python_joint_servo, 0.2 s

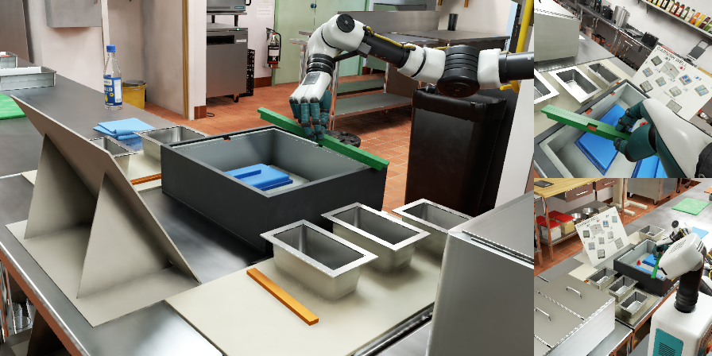R joints 35 70 58 91 -88 -38, 414 -636 1074, -2 22 -98, 96 27 4, 10, tips 15 34 124, 23 56 124, 7 61 126, -10 43 56, -22 42 51. Torso joints 398. Base. Camera 1266 143 1395, -63 -70 -35, -75 66 4
arm.servo_j([0.612, 1.217, 1.014, 1.582, -1.536, -0.666])
arm.gripper.move(0.010)
arm.move_thumb(0.015, 0.034, 0.124)
arm.move_index(0.023, 0.056, 0.124)
arm.move_middle(0.007, 0.061, 0.126)
arm.move_ring(-0.010, 0.043, 0.056)
arm.move_little(-0.022, 0.042, 0.051)
torso.move(0.398)
base.move(0.000, 0.000, 0.000)

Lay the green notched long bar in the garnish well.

arm.servo_j([0.656, 1.178, 0.985, 1.511, -1.469, -0.587])
arm.gripper.move(0.001)
arm.move_thumb(0.014, 0.055, 0.116)
arm.move_index(0.023, 0.054, 0.123)
arm.move_middle(0.005, 0.044, 0.118)
arm.move_ring(-0.011, 0.043, 0.056)
